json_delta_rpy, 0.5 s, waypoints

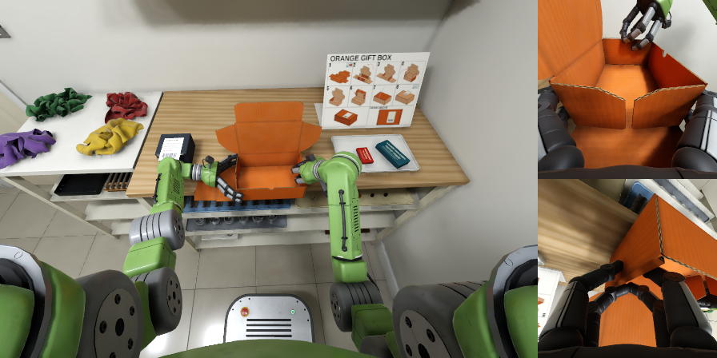R 554 -113 956, 58 26 -78, -52 85 -10, 5, tips 19 -11 145, 18 10 144, -18 4 145, -18 -4 141. L 551 96 918, 2 -98 -21, -100 -3 0, 126, tips 19 90 136, 18 -90 136, -18 -91 136, -18 90 136. Base. Head 0 56. Camera 103 1 1570, 56 0 -83, 0 -100 0

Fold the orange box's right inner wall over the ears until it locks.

{"right": {"position": {"x": 1.0, "y": -0.3, "z": -0.5}, "rotation": {"roll": 1.7, "pitch": 0.6, "yaw": -1.6}, "grip": 0.00, "thumb": {"thumb_x": -1.0, "thumb_y": 14.0, "thumb_z": -6.0}, "index": {"index_x": 0.0, "index_y": -19.0, "index_z": -9.0}, "middle": {"middle_x": 0.0, "middle_y": -21.9, "middle_z": -12.0}, "ring": {"ring_x": 0.0, "ring_y": 14.1, "ring_z": -6.0}}, "left": {"position": {"x": 0.0, "y": -0.9, "z": -0.8}, "rotation": {"roll": 0.2, "pitch": 0.0, "yaw": -0.1}, "thumb": {"thumb_x": -0.5, "thumb_y": 3.6, "thumb_z": -2.2}, "index": {"index_x": 0.0, "index_y": -2.9, "index_z": -1.0}, "middle": {"middle_x": 0.0, "middle_y": -3.0, "middle_z": -2.0}, "ring": {"ring_x": 0.0, "ring_y": 2.8, "ring_z": -1.7}}, "base": {"forward": 0.1, "left": -0.2, "turn_left": 0.0}}
